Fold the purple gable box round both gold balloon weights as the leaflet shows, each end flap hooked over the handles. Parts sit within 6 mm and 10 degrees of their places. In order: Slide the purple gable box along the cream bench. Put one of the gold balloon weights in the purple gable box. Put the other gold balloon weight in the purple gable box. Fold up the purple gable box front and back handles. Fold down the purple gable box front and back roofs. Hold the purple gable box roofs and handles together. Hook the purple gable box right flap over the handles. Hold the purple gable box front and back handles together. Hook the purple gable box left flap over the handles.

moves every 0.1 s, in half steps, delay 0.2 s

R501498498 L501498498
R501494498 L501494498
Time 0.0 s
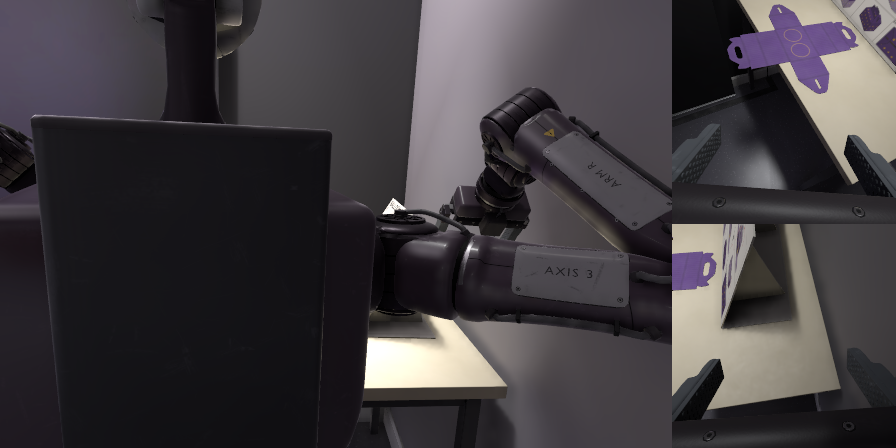C513 R564546439497576565600502502110e586528332 L401551440532567567591497459110e340531336

R499484497e500486500 L499484497e500486500
R499472497e500472500 L499470497e500472500
R499460497e501462503 L501458498e498462503
R501454498e503458504 L501456498e500460504
R501456498e501458503 L501456498e498460503
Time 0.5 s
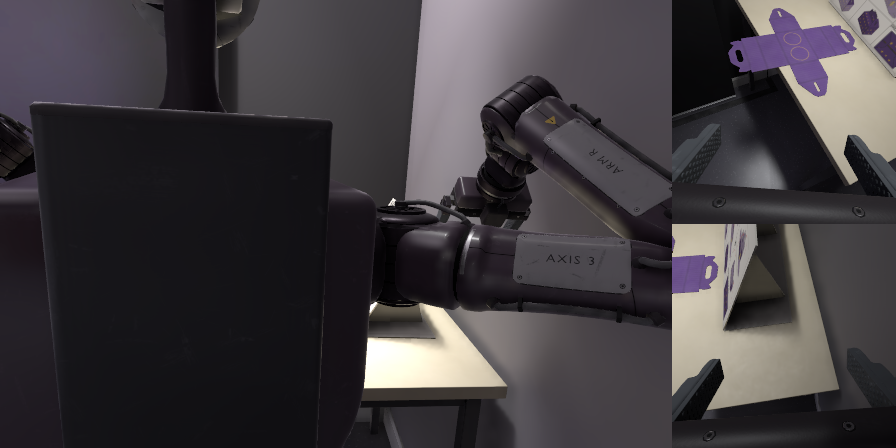C513 R564542439497576565600502502110e586525332 L401546440532567567591497459110e340528336

R499460497e500460500 L501458498e500460500
R499464497e500464500 L499462497e500466500
R501464498e502468501 L499466497e499468502
R501466498e502466501 L499468497e500468500
R501464498e500464500 L501464498e498464499
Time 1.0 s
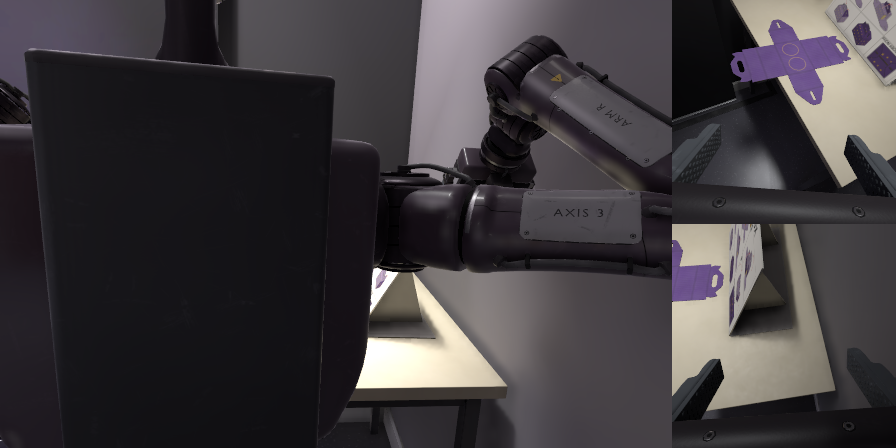C513 R564530439497576565600502502110e586514332 L401535440532567567591497459110e340517337

R499466497e500466500 L501466498e500466500
R499468497e502470501 L499468497e500470500
R501468498e502468501 L499468497e500470500
R501464498e502466501 L499464497e500466500
R499466497e500468500 L501466498e499466502
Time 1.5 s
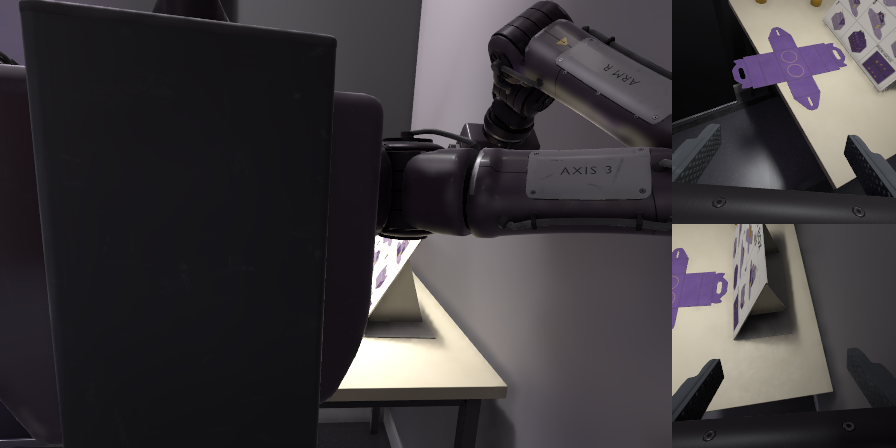C513 R564521439497576565600502502110e586505332 L401526440532567567591497459110e340508337

R499472497e500470500 L501470498e499470502
R501478498e499474497 L502480497e497470496
Re501486498 L500490496e498482495
L499496497
hold
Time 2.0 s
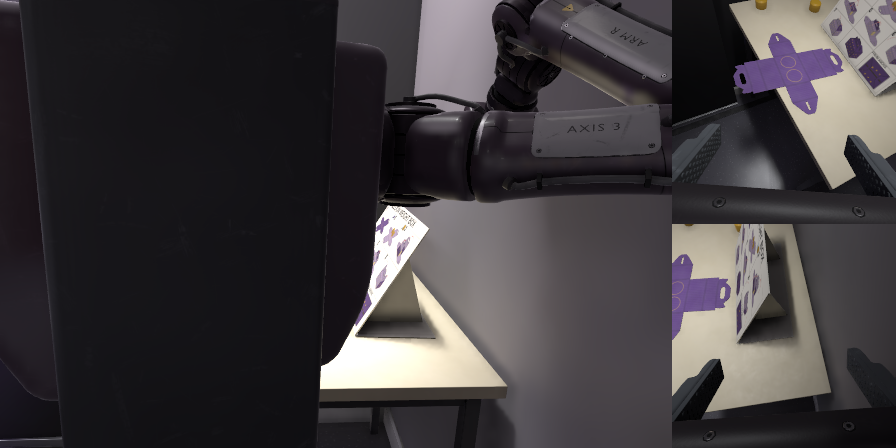C513 R564514439497576565600502502110e586496332 L401519440532567567591497459110e340499337

hold
hold
R500498496
B501503496
B504508490
B507513482
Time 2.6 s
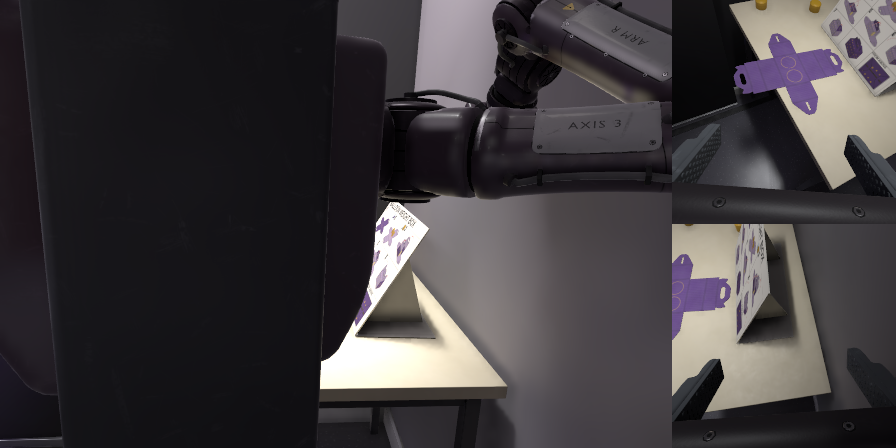C513 R564514439497576565600502502110e586496332 L401519440532567567591497459110e340499336

B509518476
B512524469
B515529463
B517533457
B519536451
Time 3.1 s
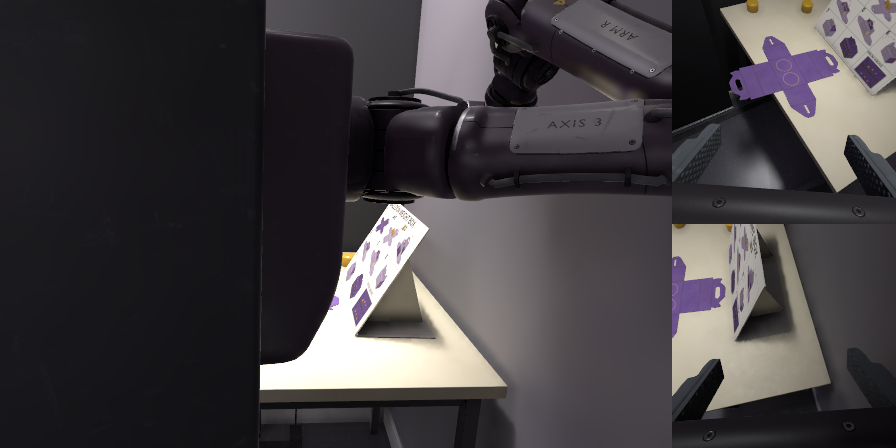C513 R563514433502576565600502495110e576496325 L400518446537567564588497452110e332499348

B521540445
B524544441
B526547437
B528550432
B529553428
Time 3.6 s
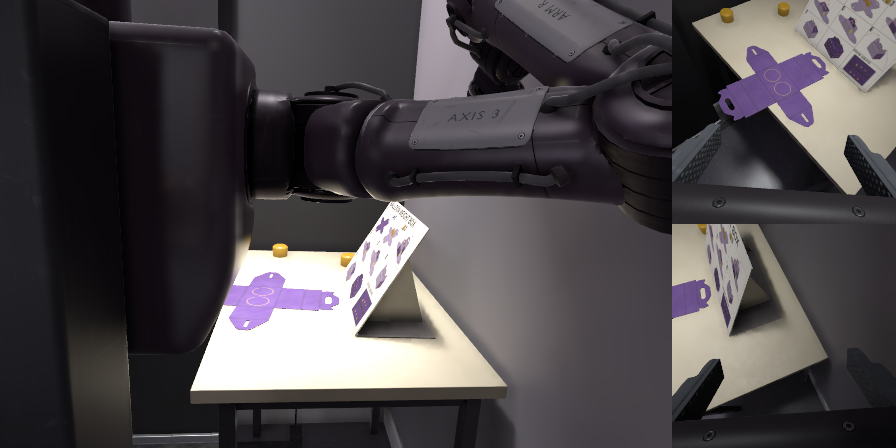C513 R557514419515576563597502475110e549496310 L400518463549567555577497436110e313499381

B530555425
B532557423
B533558421
B534560418
B534560418
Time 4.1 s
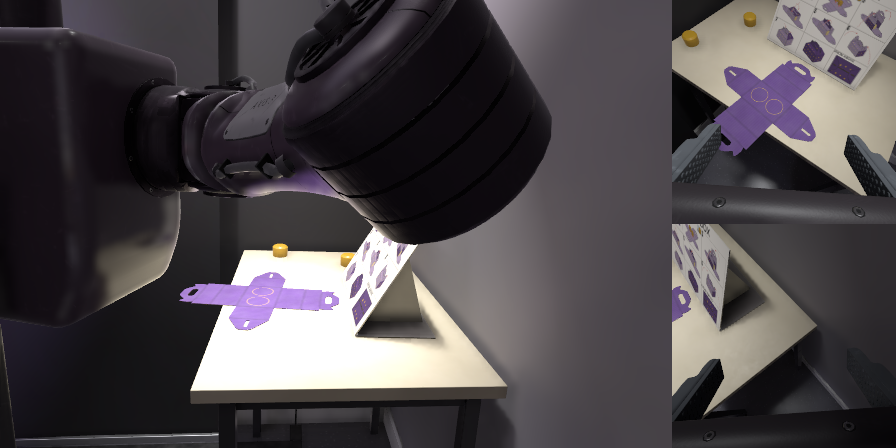C513 R543514401532576557586502449110e506496299 L405518488563567540556497417110e299499433

B534560418
B534560418
B534560418
B534559420
B533557422
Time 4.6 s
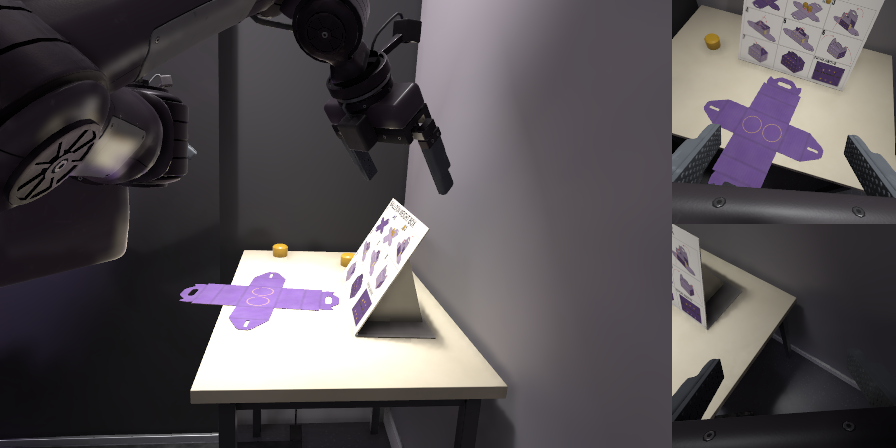C513 R523514387548576544566502425110e455496302 L419518513572567518527497404110e301499493

B531555424
B529553427
B528551431
B526548435
B524545440
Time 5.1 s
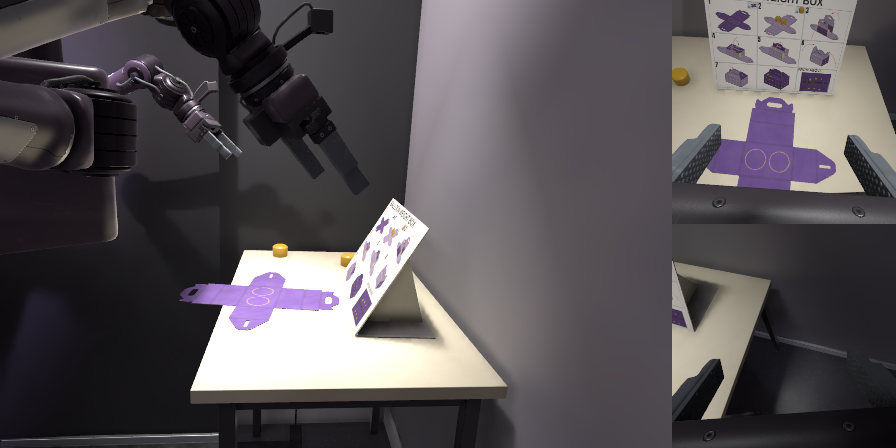C513 R501514380559576528541502409110e411496319 L439519531574567496497496400110e321499547

B522541445
B520537450
B517533455
B515529461
B512524468
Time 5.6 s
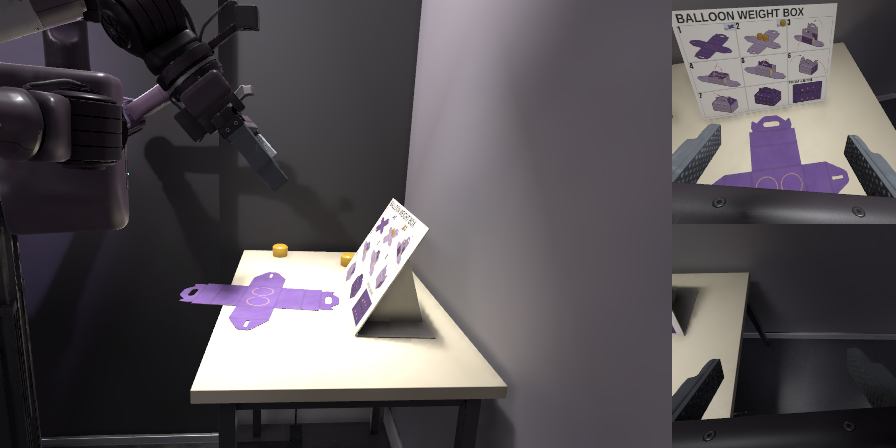C513 R483514380563576514519501402110e382496340 L457519541571567479475496403110e345499583

B510520475
B507515481
B505509487
B502504494
hold
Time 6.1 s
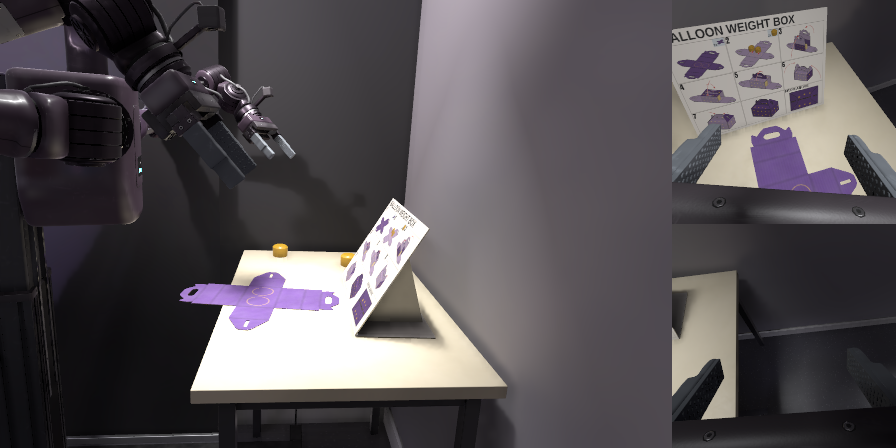C513 R475514381564576506508502400110e369496353 L467519544568567471464496407110e361499599

hold
hold
hold
hold
R534508501495490504500 L515504511498490508478
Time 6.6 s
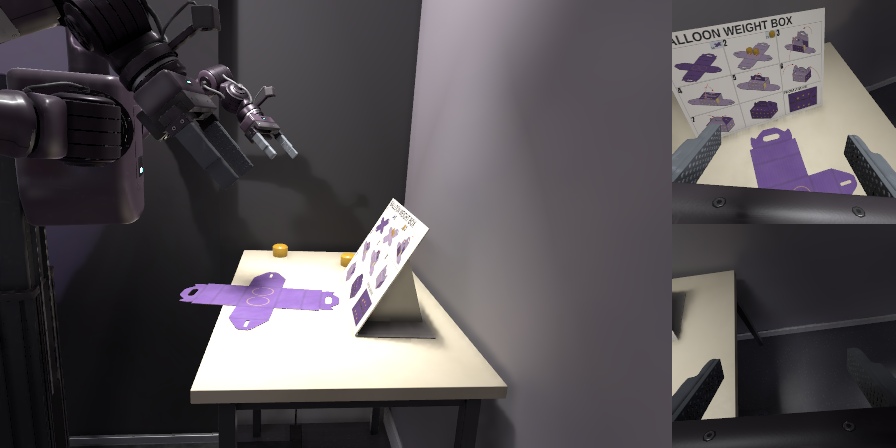C513 R474514380565576506506502400110e368496354 L468518543568567470463497407110e362499600

R570518498493478508500 L531508518497480514500
R589526502491472511500e575434480 L543512522496478516500
R588530506490470510500e581438486 L540514523496476516500
R576534520491468508500 L530514528497476514500e543484492
R561538530491466508500 L524516530497476514500e531478494
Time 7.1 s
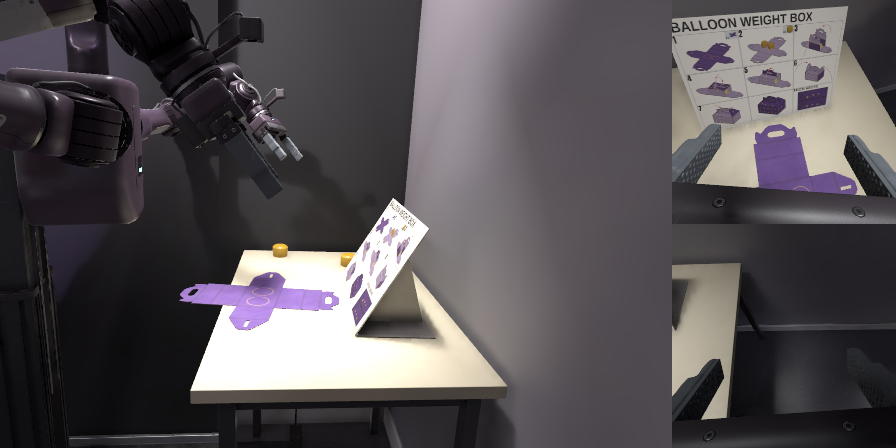C513 R487517380559580511520498402110e380487350 L474520547565572476474491404103e372497599

R549542539492466507500 L519520531495474513500e528474491
R540546550493468508500 L518522533496474511500e523478492
R527550561493468508500 L516524537498476512500e520480493
R515556571494466506500 L513528542498476512500e521482491
R503558580497466505500 L508532543499474511500e516484493
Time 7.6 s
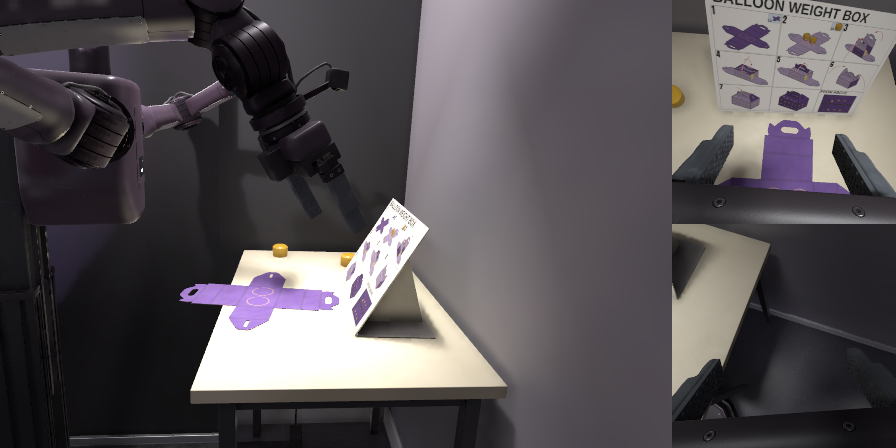C513 R504529390546586521550494414110e404483347 L482526555559580488499485401088e380492597

R491558585497468505500 L503532543499474511500e513484493
R481558586497470505500 L500534546499474511500e508480493
R475556585498474503500 L498538549499472511500e506478494
R471554585499476502500 L495540550500472509500e505486496
R467554583501476503500 L489544551501474507500e506496497
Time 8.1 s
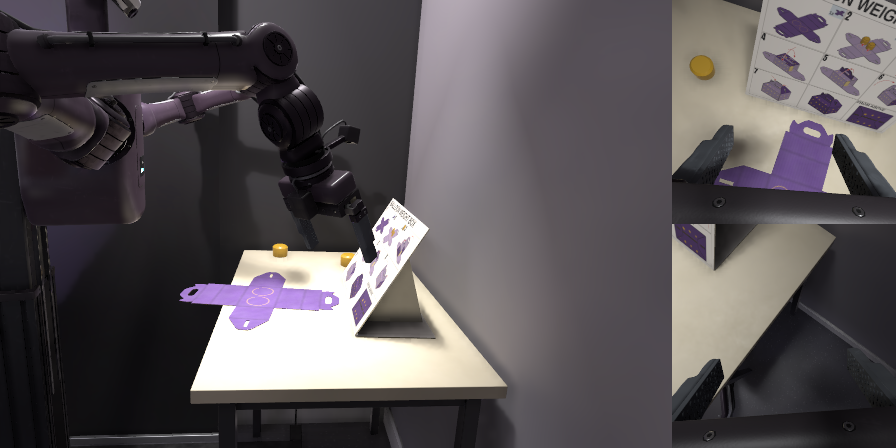C513 R505546411533590530575495434110e422490348 L485535567550586500525485404088e384487596

R463552582501478503500 L485546556501474507500
R458550582501480503500 L482548556501472507500
R457550581501480503500 L479550557501472507500
R455550580501480503500 L476550560501474507500
R454548582502480501500 L471554559503476506500
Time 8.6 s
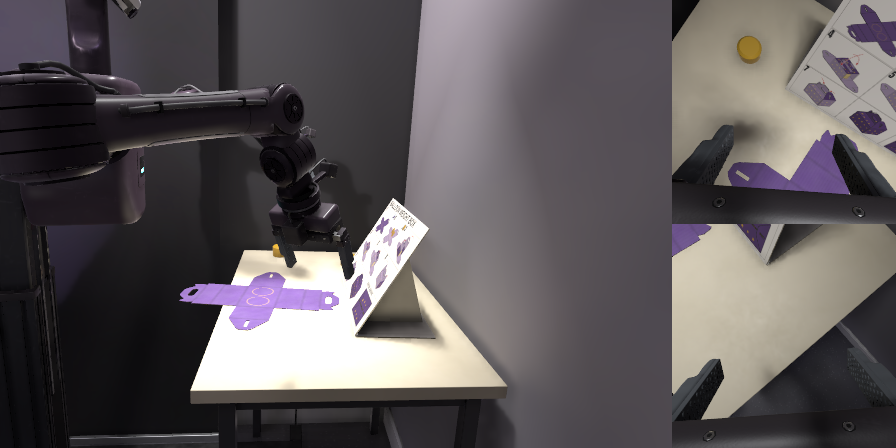C513 R496561435523591536588497452110e436503351 L483548581541590512551488415088e384487596

R452548581502482501500 L471554559504474505500
R451546578502484501500 L469552558503476504500
R450546577502484501500e541556549 L468552558503478504500
R450546577502484501500 L464550556503478504500
R449544579503484499500 L464550556503478504500
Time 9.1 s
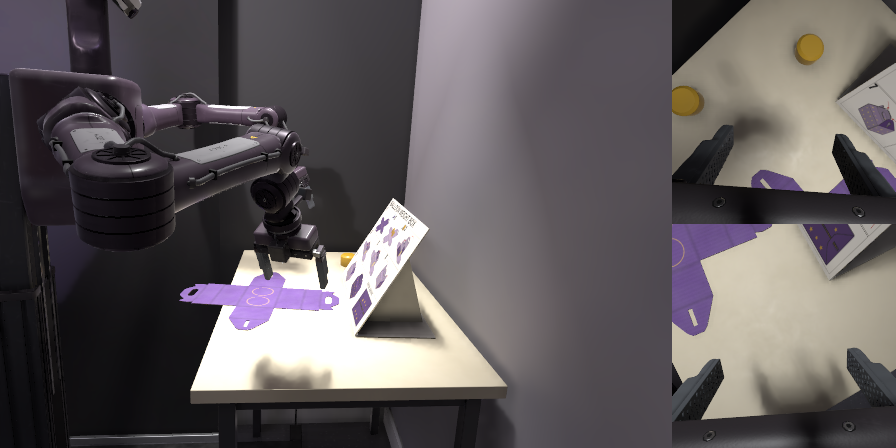C513 R484575457515590540595499468110e448520361 L476563598532592522570493429088e381492597

R447544578503486499500e531550559 L464552556503478502500
R446544575502486501500e529546562 L462552555503478502500
R446544575502486501500 L461550554503480502500
R446544575503486499500 L461548554505482503500
R446542575504488500500 L462548552506482501500
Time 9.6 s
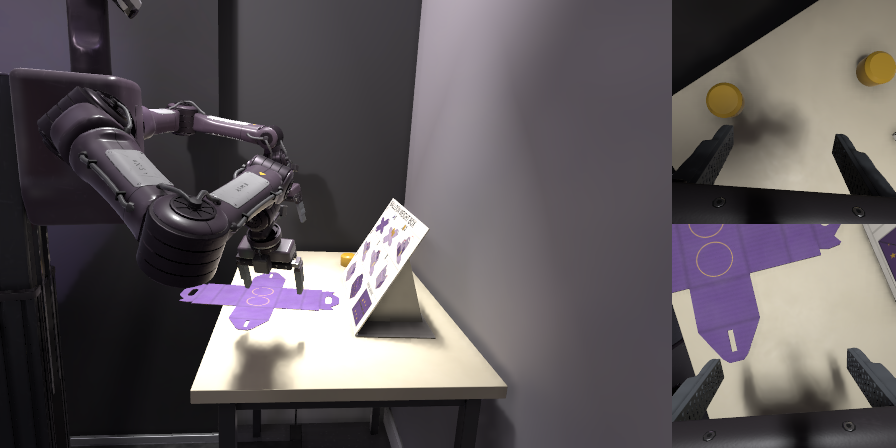C513 R470588479508590543599500483110e458534377 L466578614524592530584497446088e378497599

R447542574504488500500 L461548549504482500500
R453536563503488499500 L465542542504484500500
R463528550503490499500 L475532532503488499500
R478516527 L486514517
hold
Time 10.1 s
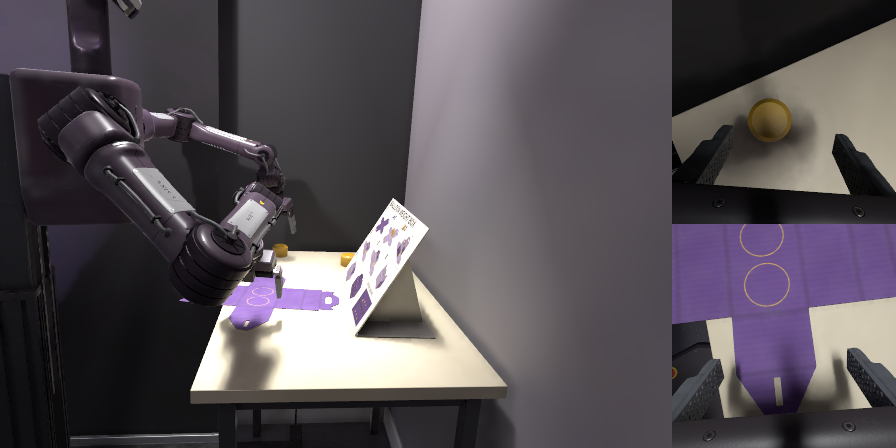C513 R456600500502589546600500495110e460547394 L456592629516591538592500461088e375502599

L497496496502500501500
hold
hold
hold
hold
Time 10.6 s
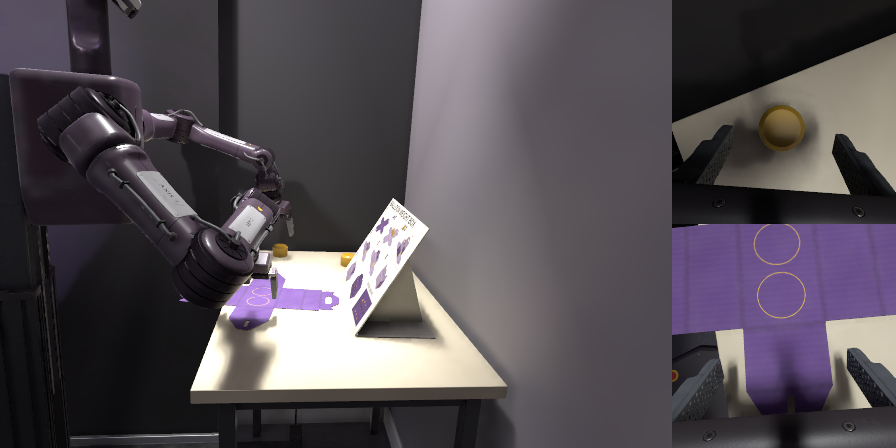C513 R453602503501588547600500497110e459549397 L454594631515591539593500463088e374503599

R497496496 L498496495
hold
hold
hold
R501526498
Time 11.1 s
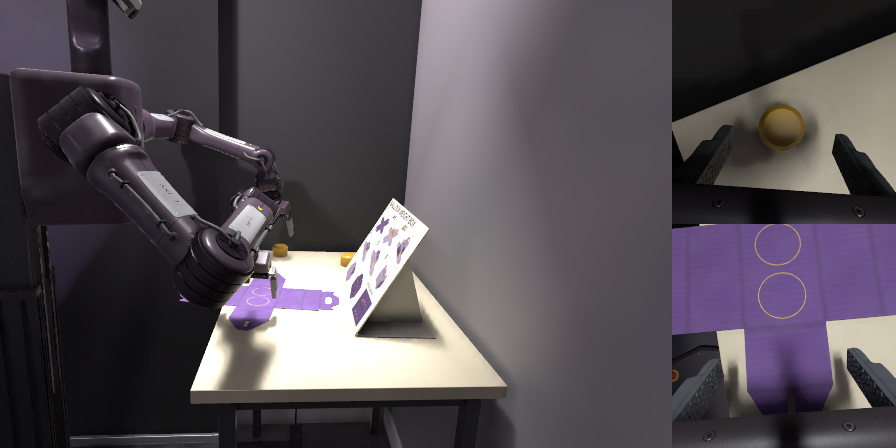C513 R453602503501588547600500497110e459549397 L454594631515591539593500463088e374503599

R502550497
R501550494
R500536496500500500500
R500526496
R499520497
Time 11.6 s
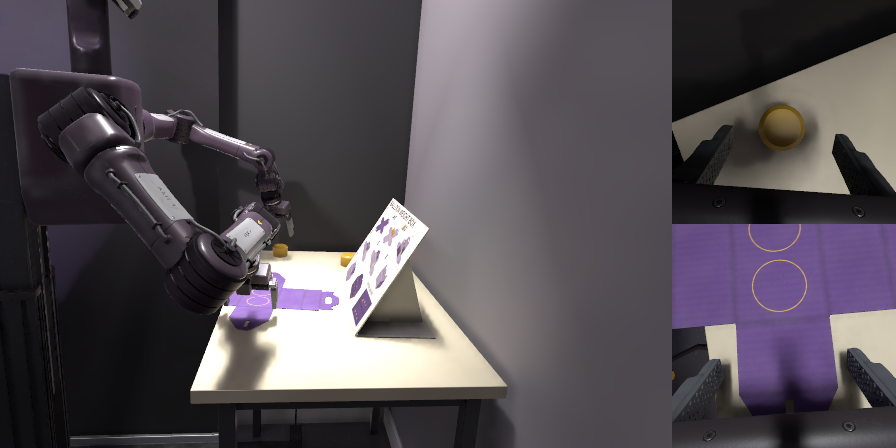C513 R453610503501589546600500497110e457551395 L454594631515591539593500463088e374503599

hold
hold
hold
R499502497500500500487
hold
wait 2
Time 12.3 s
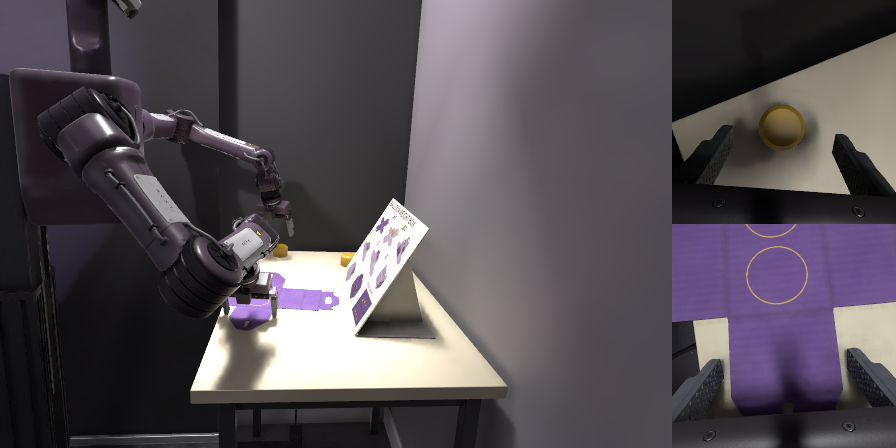C513 R453615503501589546600500497110e456552395 L454594631515591539593500463088e374503599

hold
R501502498
R501500498
R501496498
R501492498
R499492493500498500500
R500494484
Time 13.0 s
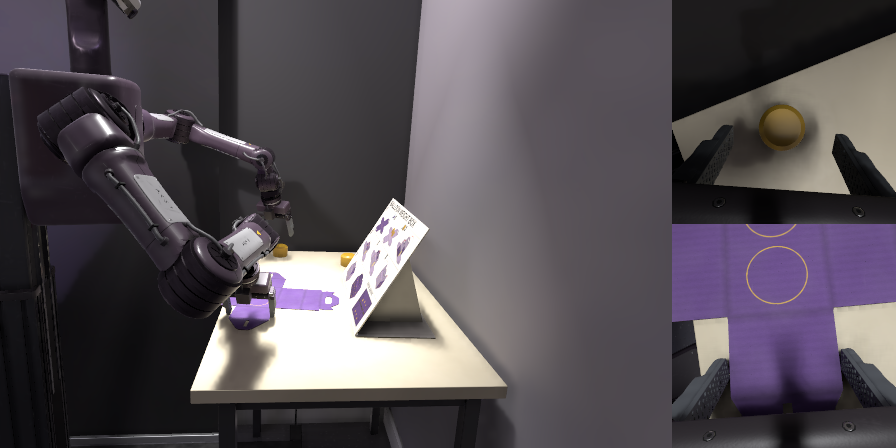C513 R454615503501589546600500497099e456552395 L454594631515591539593500463088e374503599

R503498470500496500500
R505498459500494500500
R508498449500494500500
R509500443502492501500
R507500442502492501500
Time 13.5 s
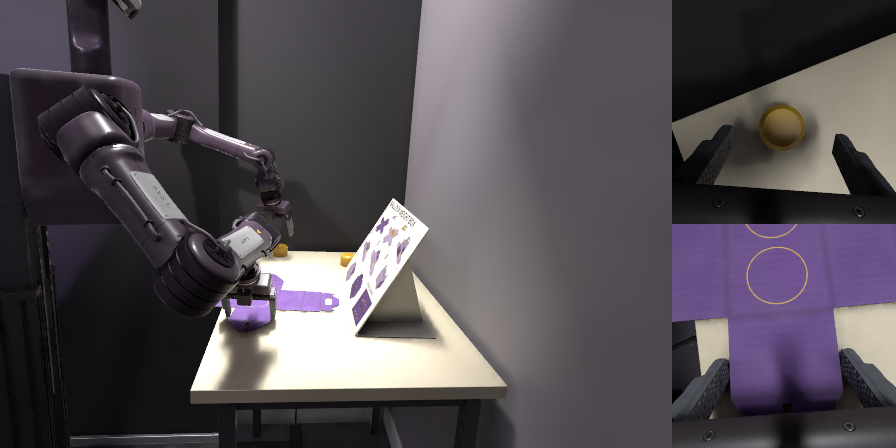C513 R454614497500589546600500500099e456549389 L454594631515591539593500463088e374503599

R507498442500492500500
R508498449500494500500
R508500457500494500500
R504502468
R503504479500498500511
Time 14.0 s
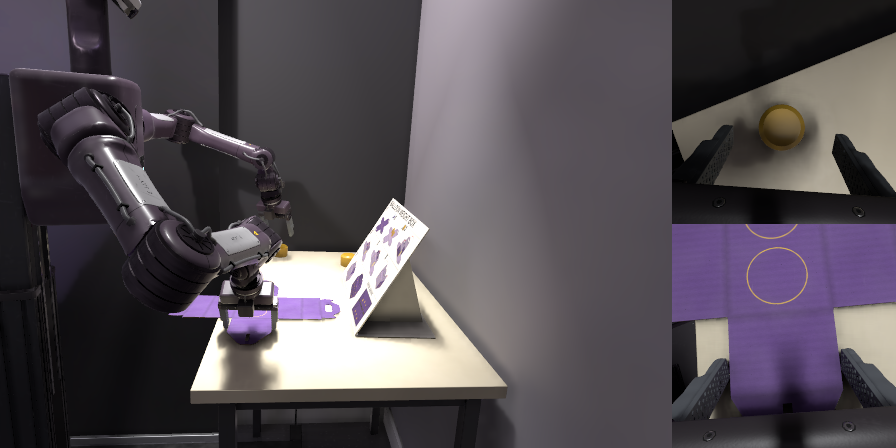C513 R457613482496589546600500507099e452541376 L454594631515591539593500463088e374503599

R500502488
hold
R498500499
hold
hold
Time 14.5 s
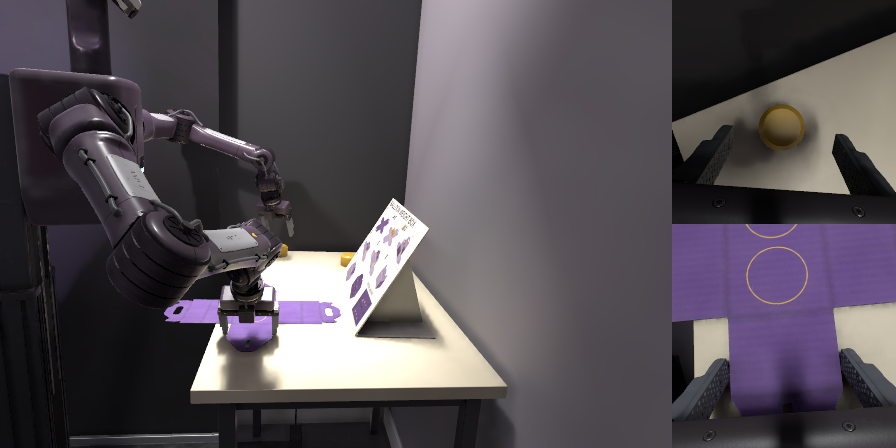C513 R458614477495589546600500510100e451538372 L454594631515591539593500463088e374503599

hold
hold
R499466497
R503434499
R524432507496504500500
R547446515490510501500
